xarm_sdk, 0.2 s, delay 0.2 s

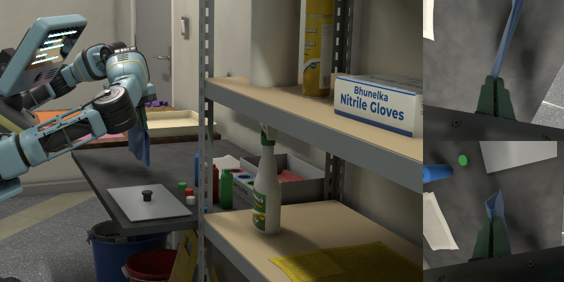R 553 -7 174, 20 1 -98, -98 -1 -20, 3. L 556 186 172, 21 1 -98, -98 -1 -21, 3. Base. Camera 66 -1912 576, 34 91 -22, 94 -35 1
right.set_servo_cartesian([553.5, -6.6, 173.7, -168.2, 0.3, -89.5])
right.set_gripper_position(21)
left.set_servo_cartesian([556.2, 185.6, 171.6, -168.0, 0.4, -89.6])
left.set_gripper_position(21)
base.move(0.0, 0.0, 0.0)

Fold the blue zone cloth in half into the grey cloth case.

right.set_servo_cartesian([554.3, 23.4, 198.1, -164.4, 0.4, -89.5])
right.set_gripper_position(0)
left.set_servo_cartesian([555.9, 215.5, 196.4, -164.5, 0.5, -89.6])
left.set_gripper_position(0)
base.move(-0.1, 0.0, 0.0)
